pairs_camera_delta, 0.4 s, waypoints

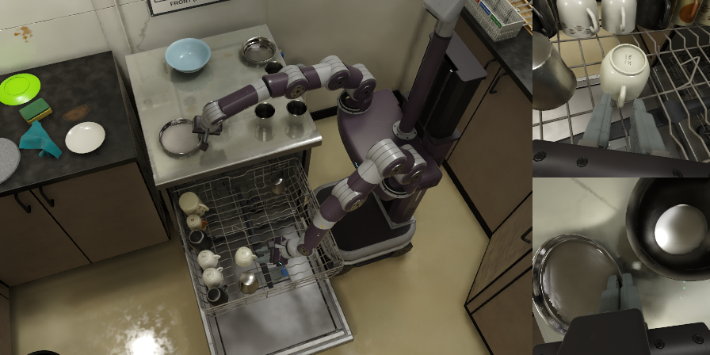R -231 -157 1710, -31 21 93, 95 7 30, 5. L -24 297 1791, -75 28 60, 10 -85 52, 26. Base. Camera 2241, 0 -53 -85

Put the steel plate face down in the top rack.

R: position x=+5 y=-20 z=-40 rotation rx=+0.9 ry=-1.1 rz=-2.0 grip=-5 | L: position x=+45 y=-29 z=-51 rotation rx=+8.6 ry=+1.3 rz=-1.3 grip=+12 | base forward=+0 left=+0 turn_left=+0.0
